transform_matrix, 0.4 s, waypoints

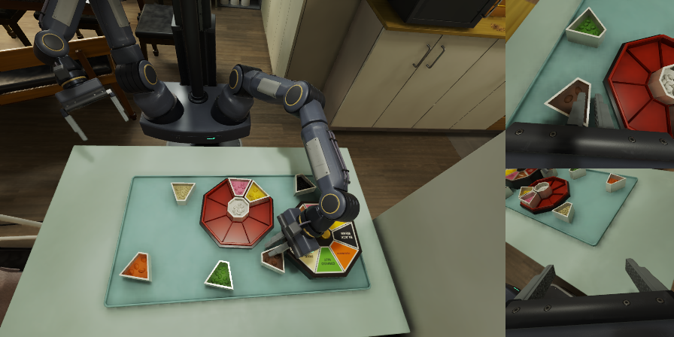R 340 -231 912, 58 45 -68, 56 -82 -7, 110. L 684 236 825, 18 -56 -81, -95 -32 0, 14. Base. Camera 841 103 1479, -53 13 -84, 7 99 10
right matrix: 0.591 0.564 0.577 0.340 0.342 -0.823 0.454 -0.231 0.731 -0.071 -0.679 0.912; gripper: 0.110
left matrix: 0.256 -0.949 0.184 0.684 -0.767 -0.315 -0.559 0.236 0.589 0.002 -0.808 0.825; gripper: 0.014
base: 0.000 0.000 0.000

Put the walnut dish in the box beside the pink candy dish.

right matrix: 0.590 0.564 0.577 0.340 0.342 -0.823 0.454 -0.231 0.731 -0.071 -0.678 0.912
left matrix: 0.255 -0.949 0.186 0.684 -0.767 -0.315 -0.558 0.236 0.588 0.000 -0.809 0.826; gripper: 0.000
